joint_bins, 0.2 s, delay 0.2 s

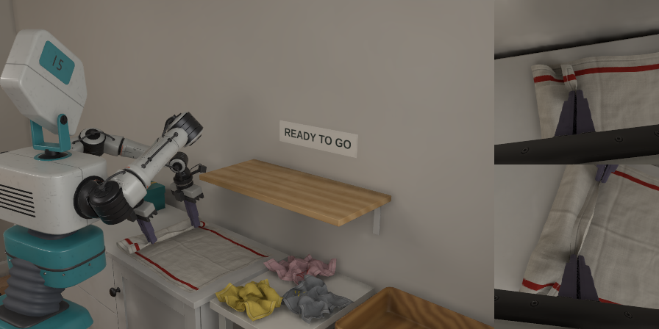R joints 120 9 -125 125 -104 59 122, 390 -51 80, 38 -3 -93, -9 -100 0, 2. L joints 101 -14 -120 51 -71 63 48, 578 -97 81, 24 -5 -97, -23 -97 0, 2. Torso joints 301. Base. Camera -827 -1206 839, 81 51 -29, 53 -85 -1

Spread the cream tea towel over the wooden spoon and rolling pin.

126 129 126 129 124 128 130 10 126 126 127 125 127 127 128 0 128 128 128 128
